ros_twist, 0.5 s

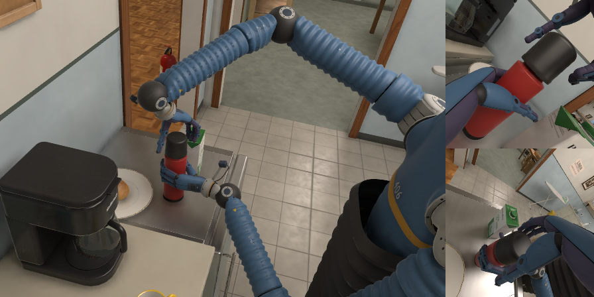R 749 -162 193, -1 1 -100, -54 -84 0, 111, tips 15 -21 141, 23 105 143, 6 105 142, -11 106 138. L 753 -205 85, 64 -76 0, -76 -64 0, 60, tips 15 -5 146, 23 -85 141, 6 -74 142, -11 -82 138. Camera 464 827 958, 10 -80 -60, -97 -21 12

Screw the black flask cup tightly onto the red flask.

right_twist: {linear: {x: -0.014, y: 0.003, z: -0.001}, angular: {x: 0.01, y: -0.01, z: 1.83}}
right_gripper: {position: 0.102}
right_thumb: {thumb_x: -0.001, thumb_y: 0.011, thumb_z: 0.002}
right_index: {index_x: 0.000, index_y: -0.006, index_z: 0.000}
right_middle: {middle_x: 0.000, middle_y: -0.005, middle_z: 0.000}
right_ring: {ring_x: 0.000, ring_y: -0.005, ring_z: 0.000}
left_twist: {linear: {x: 0.000, y: 0.000, z: 0.000}, angular: {x: 0.00, y: 0.00, z: 0.00}}
left_gripper: {position: 0.044}
left_thumb: {thumb_x: 0.000, thumb_y: 0.000, thumb_z: 0.000}
left_index: {index_x: 0.000, index_y: 0.000, index_z: 0.000}
left_middle: {middle_x: 0.000, middle_y: 0.000, middle_z: 0.000}
left_ring: {ring_x: 0.000, ring_y: 0.000, ring_z: 0.000}
